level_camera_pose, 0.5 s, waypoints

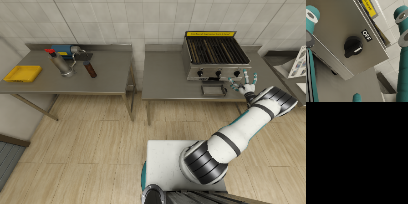R 707 676 656, 4 1 100, 100 -2 -4, 158, tips 0 -90 146, 86 -28 147, 52 72 147, -52 72 147, -85 -27 147. Base. Camera 804, 0 84 54, 100 0 0
R677669414504501600600498496158t500500500i500500500m500500500r500500500l500500500 B500500500

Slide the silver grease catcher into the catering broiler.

R674670413524520595584447490129t500518500i481506499m489485499r511485499l518506500
